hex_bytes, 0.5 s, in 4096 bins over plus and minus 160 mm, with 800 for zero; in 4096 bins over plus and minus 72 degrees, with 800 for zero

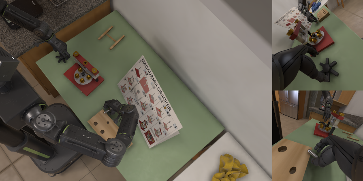R -92 1514 402, -39 91 -13, -53 -11 84, 27, tips 12 19 104, 20 59 105, 6 59 105, -8 34 56, -18 33 50. L -375 1494 736, 0 100 0, -86 0 51, 72, tips 13 3 105, 20 -82 105, 5 -82 105, -8 -34 55, -18 -33 50. Base. Camera 1550, 4 94 33, 100 -4 0

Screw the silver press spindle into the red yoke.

7F87FB81C800800800C5780183F8008007BF8008007CC8008008008008008008008008008008008008001D8800800800800800800800800800800800800800800800800800800
